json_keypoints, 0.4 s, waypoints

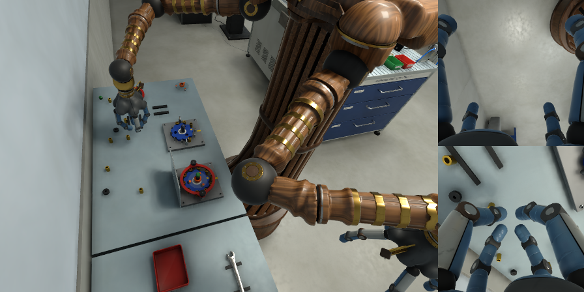R 643 -224 951, -1 0 -100, -2 100 0, 25, tips 0 -23 178, 23 0 179, 0 22 178, -22 0 179. L 212 687 1111, 0 0 -100, 50 -87 0, 195, tips 0 110 179, 110 0 179, 0 -110 179, -110 0 179. Base. Camera 744 600 1763, -37 -53 -77, -87 48 9
{"right": {"points": [644.4, -223.8, 1070.6, 643.9, -246.8, 950.6, 642.8, -201.4, 950.5], "thumb": [0.0, -22.5, 178.4], "index": [22.9, 0.3, 179.0], "middle": [0.1, 22.5, 178.5], "ring": [-22.4, -0.2, 178.9]}, "left": {"points": [211.5, 686.6, 1230.6, 265.2, 593.3, 1110.5, 158.2, 780.3, 1110.6], "thumb": [0.0, 109.7, 178.8], "index": [109.8, 0.0, 178.8], "middle": [0.0, -109.8, 178.8], "ring": [-109.8, 0.0, 178.8]}, "base": [0.0, 0.0, 0.000]}

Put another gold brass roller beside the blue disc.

{"right": {"points": [685.7, -247.5, 1060.0, 686.3, -270.6, 940.1, 685.3, -225.6, 939.9], "thumb": [0.0, -22.0, 178.9], "index": [23.1, 0.3, 178.7], "middle": [0.1, 22.2, 179.1], "ring": [-21.8, -0.2, 178.6]}, "base": [0.1, 0.1, 0.000]}
